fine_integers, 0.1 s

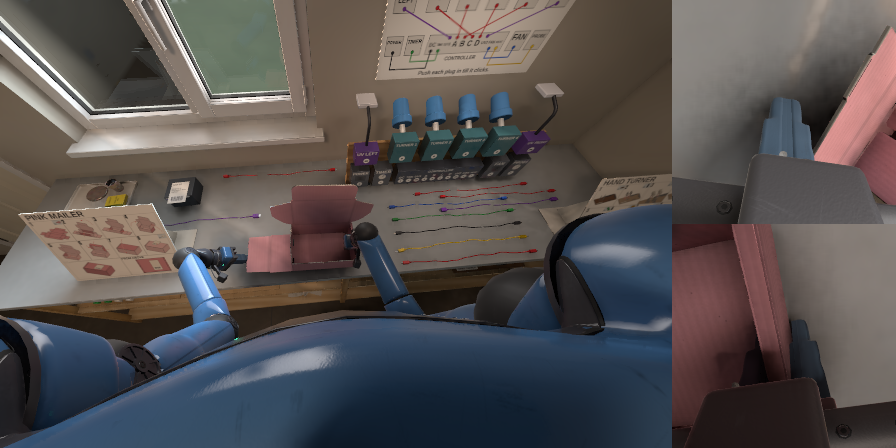R 445 -133 31, 24 10 -97, -6 -99 -12, 13. L 460 291 22, 18 -62 -77, 22 -73 64, 0. Base. Camera 94 -10 887, 47 -8 -88, -16 -99 0
44459,-13264,3109,-30074,1095,-3638,1320,46039,29127,2221,24238,3562,1226,0,0,0,0

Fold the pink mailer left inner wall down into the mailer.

44486,-13233,2888,-30343,1069,-3481,664,46611,26916,3492,24264,3350,1147,0,1,-2,-1
